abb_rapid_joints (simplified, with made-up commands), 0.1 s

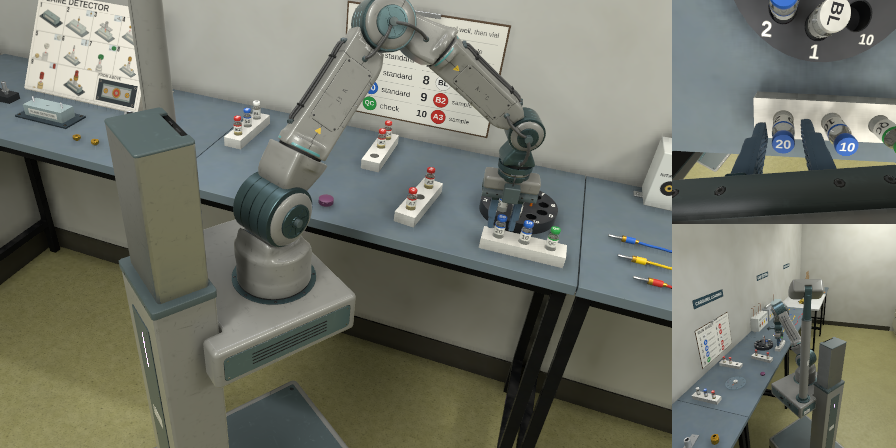R joints -13 36 -39 103 27 51 -82, 548 -138 911, 0 0 -100, 69 -72 0, 34. Torso joints 485. Base. Camera -390 -806 1651, 49 66 -57, 82 -57 5
MoveAbsJ [-12.9,35.7,-38.6,102.6,27.5,51.4,-81.8], v10, fine, tool0;
g_MoveTo 33.6;
Set_torso [484.6];
Set_base [0.0,0.0,0.0];

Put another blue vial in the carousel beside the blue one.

g_MoveTo 0.0;
